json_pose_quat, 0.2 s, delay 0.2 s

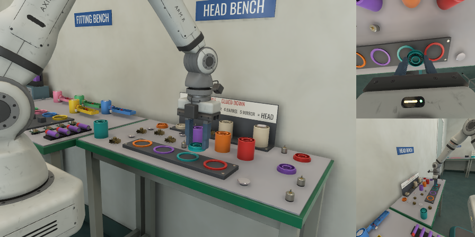R 480 -166 64, 0 0 -100, 0 -100 0, 42. Camera -137 -569 315, 77 59 -24, 61 -79 2
{"arm": {"position": [0.480, -0.166, 0.064], "rotation": [0.001, 1.000, 0.000, -0.002], "gripper": 0.042}}

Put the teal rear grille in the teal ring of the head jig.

{"arm": {"position": [0.479, -0.136, 0.056], "rotation": [-0.001, 1.000, 0.001, -0.003], "gripper": 0.033}}
